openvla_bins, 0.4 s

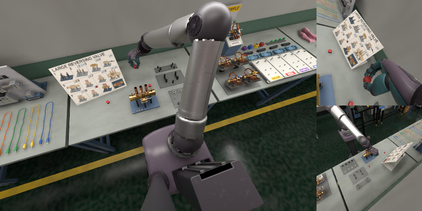R -152 -263 774, -1 46 89, -85 -47 24, 14, tips 16 33 124, 25 61 126, 7 63 125, -10 43 56, -22 42 51. Base. Camera 823, 0 -46 -89

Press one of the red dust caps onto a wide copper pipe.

161 182 100 129 144 158 0 128 128 128 128 128 128 128 128 128 128 128 128 128 128 128 128 128 128
